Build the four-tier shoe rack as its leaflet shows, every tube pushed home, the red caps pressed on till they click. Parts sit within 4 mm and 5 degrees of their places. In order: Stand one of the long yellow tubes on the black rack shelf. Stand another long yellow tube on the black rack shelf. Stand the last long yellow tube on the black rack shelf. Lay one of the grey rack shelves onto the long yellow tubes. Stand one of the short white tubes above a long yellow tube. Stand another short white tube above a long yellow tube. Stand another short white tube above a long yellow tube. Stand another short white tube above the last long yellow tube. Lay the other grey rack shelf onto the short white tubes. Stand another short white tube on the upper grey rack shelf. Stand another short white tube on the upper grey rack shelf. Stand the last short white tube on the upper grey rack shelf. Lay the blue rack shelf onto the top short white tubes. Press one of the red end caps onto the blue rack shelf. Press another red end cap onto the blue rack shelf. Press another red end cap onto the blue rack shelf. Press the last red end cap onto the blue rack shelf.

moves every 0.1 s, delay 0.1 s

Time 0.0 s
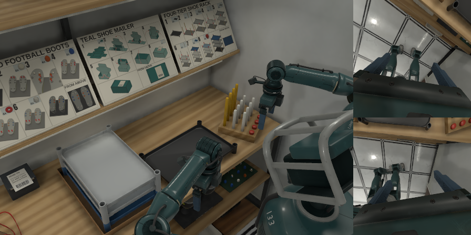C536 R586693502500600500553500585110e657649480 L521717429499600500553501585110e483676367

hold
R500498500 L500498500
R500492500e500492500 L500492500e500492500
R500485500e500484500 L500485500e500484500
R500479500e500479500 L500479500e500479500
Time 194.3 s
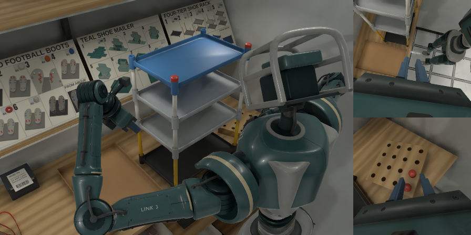C536 R602758579498573569600500503040e656667527 L467655445539584539566505425018e450658367

R508500488 L508500487 B515498500
R508500488 L508500488 B515498500
R507500489 L507500490 B513499500
R506500491 L506500490 B511499500
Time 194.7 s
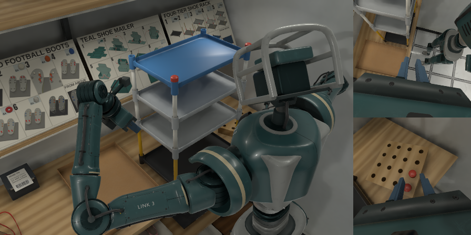C536 R601758580498573569600500503040e656666529 L467655445539584539566504425018e448658367

R506500492 L505500491 B510499500
R505500494 L504500494 B508499500
R503501496 L503500497 B505499500
R501500498
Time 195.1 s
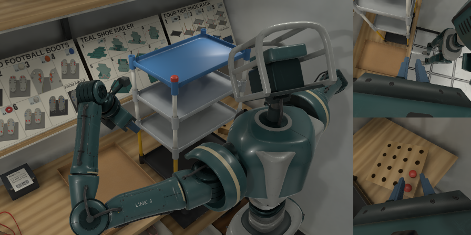C536 R601758580498573569600500503040e656666531 L466655445539584538566504425018e447658367

hold
hold
R500500500
hold
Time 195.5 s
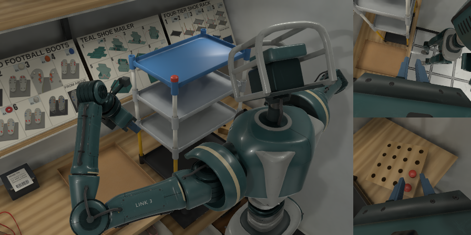C536 R602758580498573569600500503040e656666531 L467655445539584539566504425018e447658367

hold
hold
R500508507
R500517514
R499521518
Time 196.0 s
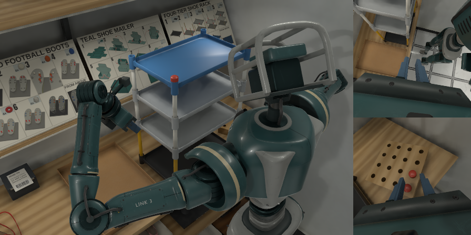C536 R602760582498573569600500503040e653667533 L467655445539584539566504425018e447658367

R499520517
R499516514499500500500
R500512511
R500507506
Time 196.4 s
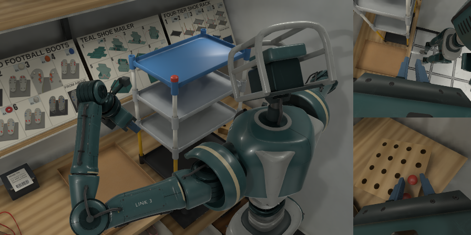C536 R601768589498573568600500503040e647670536 L467655445539584538566504425018e447658367

R500502502
hold
R500501500500500500460
R500501500
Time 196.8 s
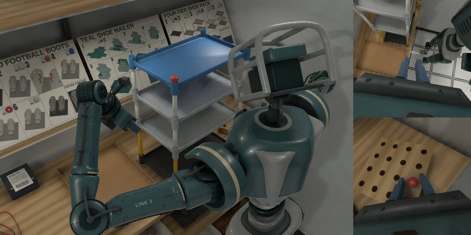C536 R601769589498573568600500503040e647670537 L467655445539584539566504425018e447658367

hold
hold
R501498500
R501486500
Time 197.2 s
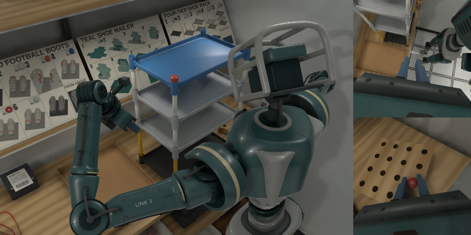C536 R601769589498573568600500503025e647670536 L467655445539584539566504425018e447658367

R500470501
R500456501
R498450502
R492451508
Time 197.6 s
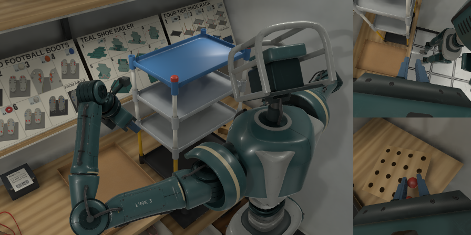C536 R601755590498573568600500503025e656665530 L467655445539584538566504425018e447658367

R485454517
R478460525
R474465530
R473467532
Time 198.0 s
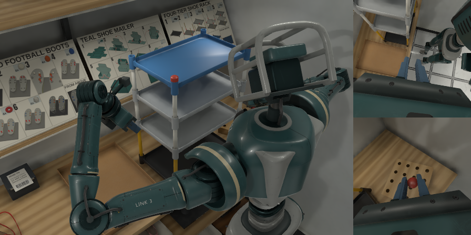C536 R594736598498573568600500504025e655663532 L467655445539584539566504425018e447658367

R474465531
R477460526
R481455521500500501500
R487452515500499501500
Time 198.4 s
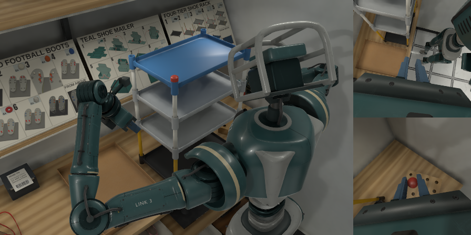C536 R583720610498573568600500504025e648661537 L467655445539584538566504425018e447658367

R491449510
R495448504500498500500e498487500
R498447501
R500447500500499500500
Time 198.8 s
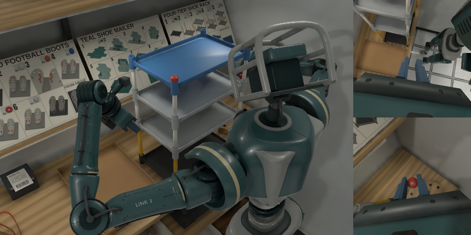C536 R580698614496573568600500506025e647656537 L467655445539584538566504425018e447658367

R500448500500499500500
R500447501500498500500
R500447500
R499447500500499500500
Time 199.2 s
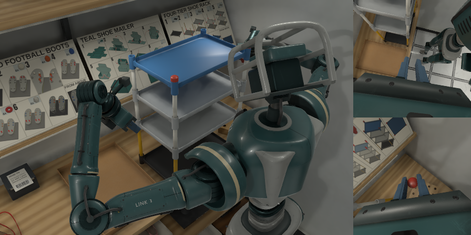C536 R580675614494573568600500508025e645652538 L467655445539584538566504425018e447658367

R499447500500498500500e488481504
R499447500
R497447499500499500500
R491449498500498500500
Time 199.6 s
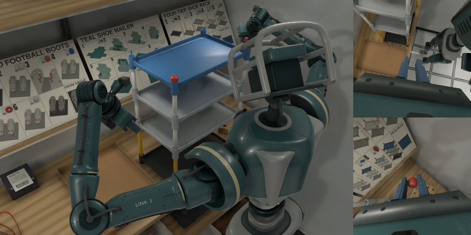C536 R580651614493573568599500511025e639644540 L467655445539584539566504425018e447658367

R484451496500497500500
R474457493500494500500
R464465491501491500500e472476502
R455475489501488500500e473479501
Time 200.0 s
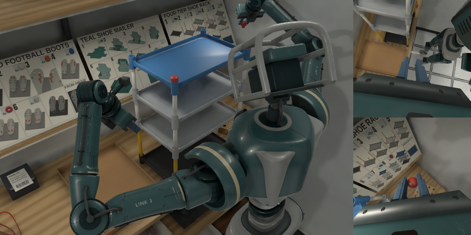C536 R571631611488573567598500518025e628634541 L467655445539584538566504425018e447658367

R449484488500486500500
R446493487500486500500
R446499487500487500500
R447501487501488501500
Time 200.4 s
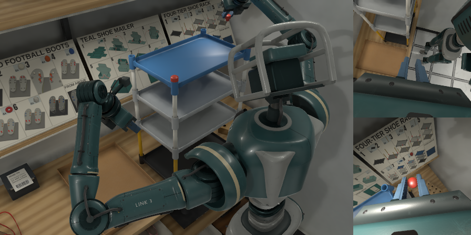C536 R549626606475573563593500537025e615629542 L467655445539584538566504425018e447658367

R450501487500489501500
R462508490500491500500e482497500
R475513493500494500500e492502501
R488510497
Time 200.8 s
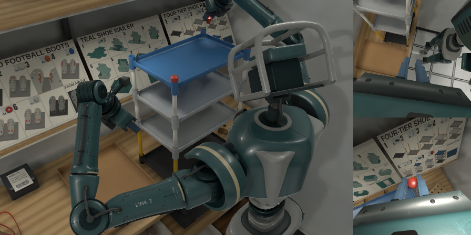C536 R530628601466573559587500550025e607628543 L467655445539584538566504425018e447658367

hold
R500500500
hold
R501501500
R499507502
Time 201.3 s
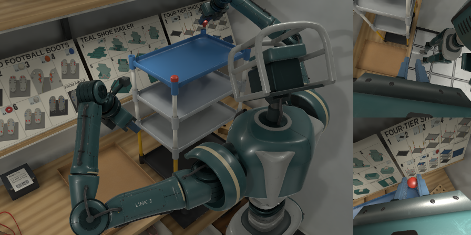C536 R528630600465573559586500551025e606629543 L467655445539584539566504425018e447658367

R497513504
R498516503
R499516501
R500513500
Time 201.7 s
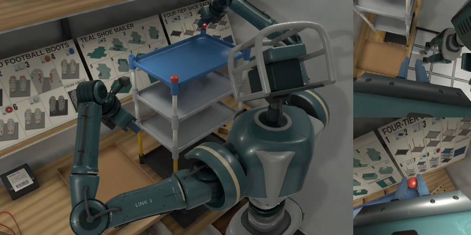C536 R528635602465573559586500551025e608632544 L467655445539584538566504425018e447658367

R500511500
R500511501
hold
R500507503
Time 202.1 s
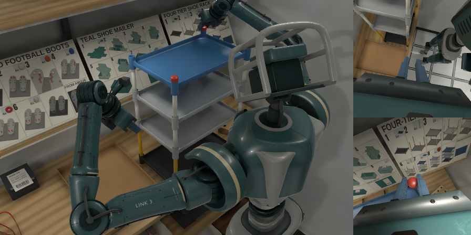C536 R528636601464572560586500551025e609633545 L467655445539584539566505425018e447658367

R500503503
R500499503
R500496502
R500496500
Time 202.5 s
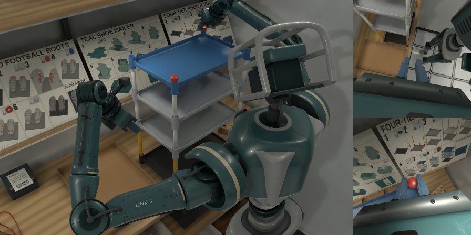C536 R528636602465573559586500551025e608632544 L467655445539584538566504425018e447658367

R500496499
hold
hold
hold
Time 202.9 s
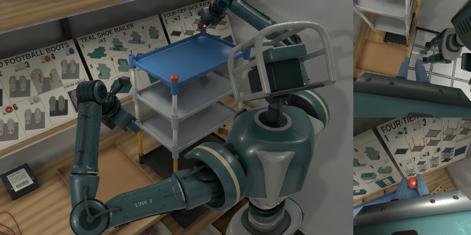C536 R528635602465573559586500551025e607632544 L467655445539584538566504425018e447658367

R500503499
R500506499500500500519
R500505500
hold
hold
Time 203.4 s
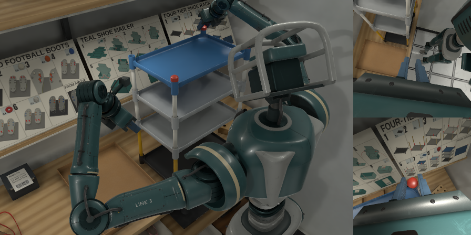C536 R528637601465573559586500551039e608633545 L467655445539584539566504425018e447658367

hold
hold
R501498499
R505487492
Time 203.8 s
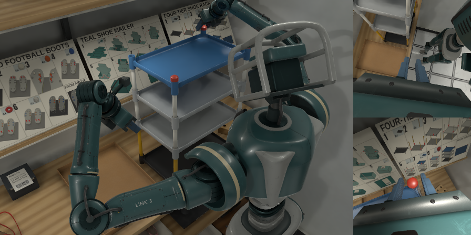C536 R528637601465573559586500551044e608633545 L467655445539584538566504425018e447658367

R512475485500500500496
R527473483500501500500e520489494
R541480487500503500500
R552490493500504500500
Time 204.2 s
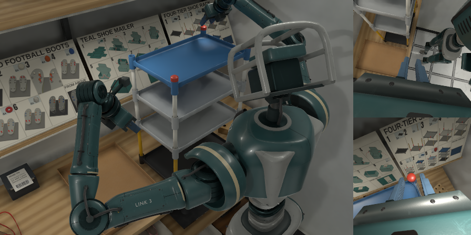C536 R536627596466573560587500550040e616629543 L467655445539584539566504425018e447658367

R555498498499505500500
R557502500499505500500
R555506499500505500500
R553515499500506500500
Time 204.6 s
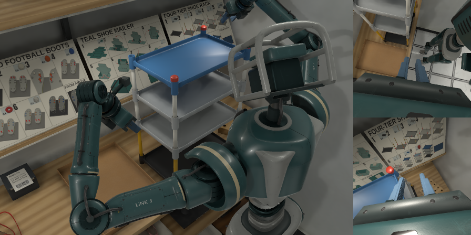C536 R560627595470573562590500544040e633635540 L467655445539584538566504425018e447658367

R548526499500507500500
R536538498
R524548498499502499500
R512553498499501499500
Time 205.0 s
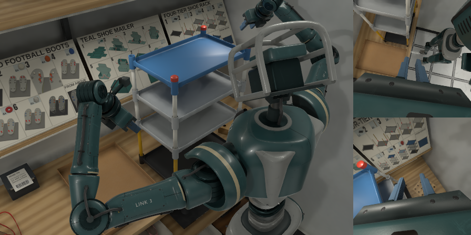C536 R578639594474572564593500537040e648647535 L467655445539584539566504425018e447658367

R504555498
R500555498500501500500
R498555498
R497555498500501500500
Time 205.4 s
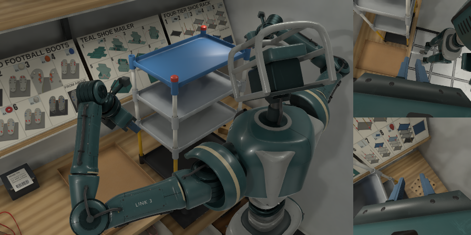C536 R580663593476573564593500536040e656656530 L467655445539584538566504425018e447658367

R497555498
R497556497
R498555497500501500500
R498555497
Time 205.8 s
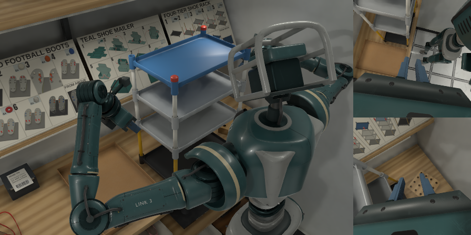C536 R578687592476573564594500535040e660659527 L467655445539584538566504425018e447658367

R499555497
R502554493
R507553488
R512550483500501500500
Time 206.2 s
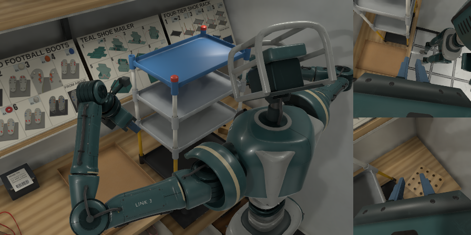C536 R578711589477573564594500534040e661661526 L467655445539584538566504425018e447658367

R517548478
R522544474e511503487
R525540471500499500500
R527538469
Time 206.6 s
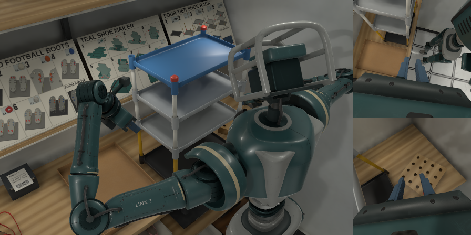C536 R586731579477573564594500533040e666662521 L467655445539584538566504425018e447658367

R527537469
R525540473500500499500
R520540481
R511537496
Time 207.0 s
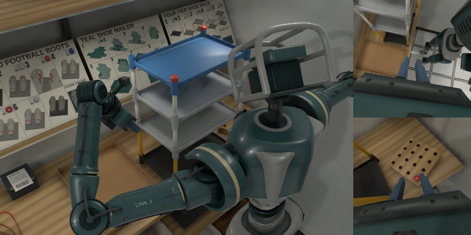C536 R597748567477573564594500533040e667661519 L467655445539584539566504425018e447658367

R501529509
R498517509500500500500
hold
R500500500
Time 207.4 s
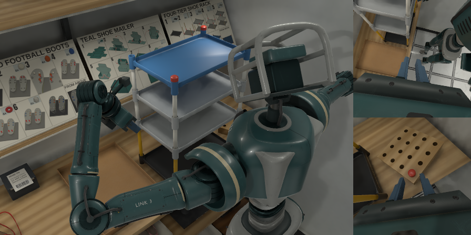C536 R599759569477573564594500533040e663664524 L467655445539584538566504425018e447658367

hold
R499501502
R497507508
R494515514
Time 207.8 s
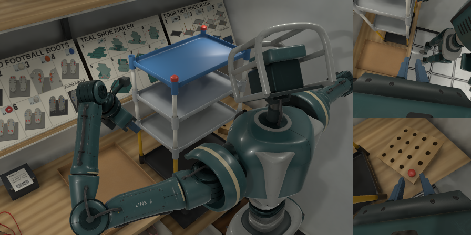C536 R598759569477573564594500533040e662665525 L467655445539584539566504425018e447658367

R492519516
R492519517e481509516
R494515515e483505514
R496512511e487504510
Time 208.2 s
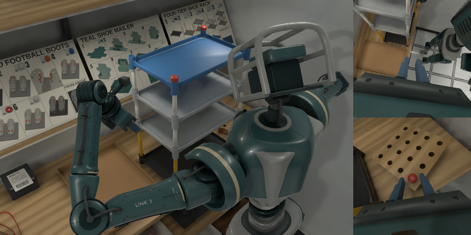C536 R595767577477573564594500533040e654669532 L467655445539584539566504425018e447658367

R498507505
hold
R500501500500500500500
R500501500500500500460
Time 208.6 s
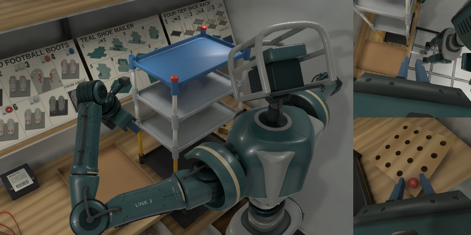C536 R595769578477573564594500533040e652670533 L467655445539584539566504425018e447658367

hold
hold
hold
hold
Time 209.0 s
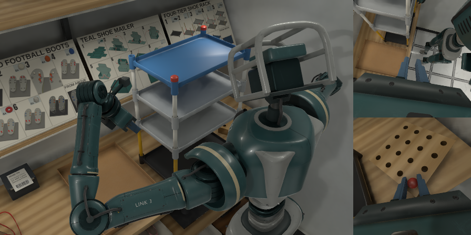C536 R594769578477573564594500533025e652670533 L467655445539584539566504425018e447658367

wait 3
R501485500
R501467500
R499453501
R497448503
